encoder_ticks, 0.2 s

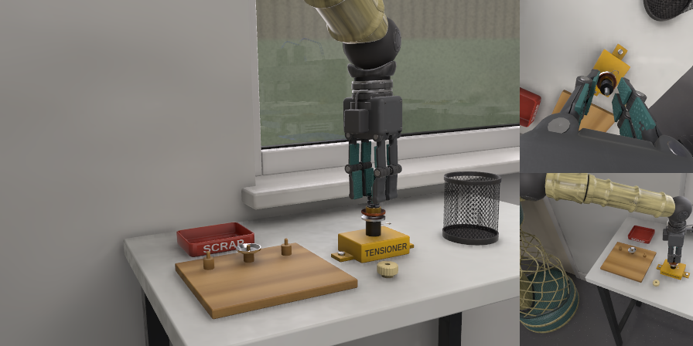R joints 125 46 15 64 -44 -64 -161, 821 -699 1042, 0 -1 -100, -48 -88 1, 34. Torso joints 735. Base. Camera -9 -852 1222, 91 38 -18, 38 -92 -4
3470,2576,2220,2778,1545,1324,222,34,735,0,0,2048

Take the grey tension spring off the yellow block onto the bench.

3466,2578,2222,2773,1547,1323,217,34,735,0,0,2048
